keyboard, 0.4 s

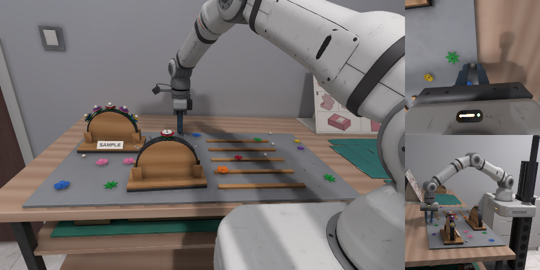R -70 334 800, 1 100 0, -9 0 100, 21. Base. Camera 367, 2 41 91, 100 -5 0

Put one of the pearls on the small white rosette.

> f7
